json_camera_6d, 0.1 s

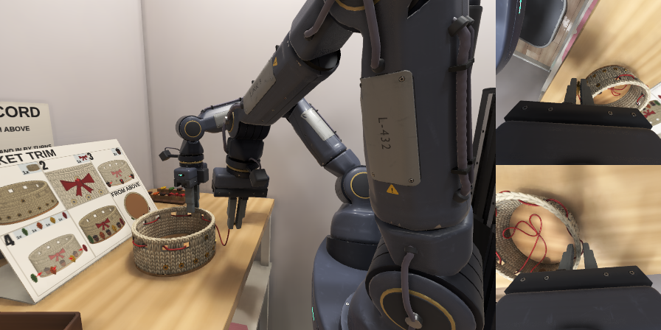R -157 120 707, -1 98 20, 26 -19 95, 18. L -29 127 546, -14 94 32, -96 -4 -28, 7. Base. Camera 347, 1 -98 -20
{"right": {"position": [-0.157, 0.120, 0.707], "rotation": [-0.965, -0.058, 0.255, 0.261, -0.190, 0.946], "gripper": 0.018}, "left": {"position": [-0.029, 0.127, 0.546], "rotation": [0.251, 0.346, -0.904, -0.958, -0.043, -0.283], "gripper": 0.007}, "base": [0.000, 0.000, 0.000]}

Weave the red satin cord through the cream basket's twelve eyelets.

{"right": {"position": [-0.157, 0.102, 0.703], "rotation": [-0.965, -0.057, 0.256, 0.262, -0.189, 0.946], "gripper": 0.026}, "left": {"position": [-0.023, 0.134, 0.568], "rotation": [0.162, 0.455, -0.876, -0.983, -0.003, -0.184], "gripper": 0.000}, "base": [0.000, 0.000, 0.000]}
